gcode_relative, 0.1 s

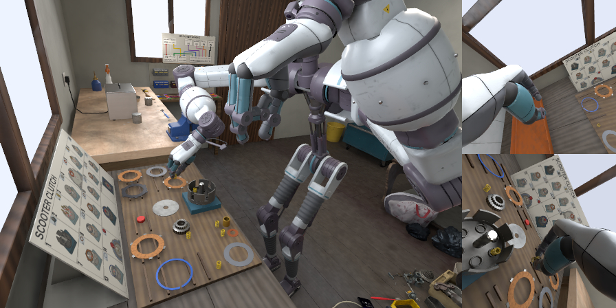R 641 -111 114, 21 -35 -91, 94 33 9, 1, tips 21 42 153, 25 71 155, 9 55 79. L 707 439 508, 0 0 -100, -100 0 0, 10, tips 21 -36 153, 23 -79 155, 9 -54 93. Base. Camera 953 734 647, -51 -74 -44, -84 53 8

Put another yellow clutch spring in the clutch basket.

T1 G91 G1 X-5.7 Y5.4 Z3.2 A-0.1 B0.1 C-4.0 S0.0
T2 G91 G1 X0.0 Y0.0 Z0.0 A0.0 B0.0 C0.0 S10.4
